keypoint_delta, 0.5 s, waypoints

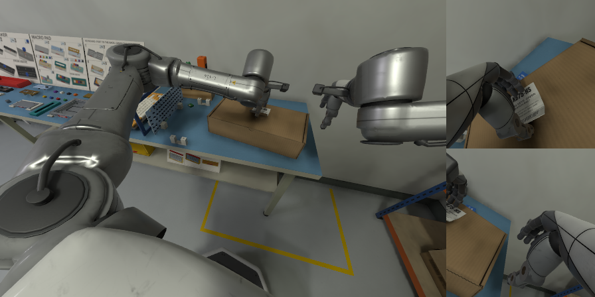R 319 274 394, 11 97 23, 41 -26 88, 69, tips 12 8 134, 25 94 135, 7 94 135, -11 94 131. L 160 354 552, 3 100 6, -39 7 -92, 66, tips 12 -9 134, 25 -91 136, 7 -91 136, -12 -91 132. Base. Camera 477, 0 74 67, 100 0 0

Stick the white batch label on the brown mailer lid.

R500500500499501496502499504t500500500i500500500r500500500 L495515508496482456493515446t500498500i500501500m500500500r500500500 B500500500
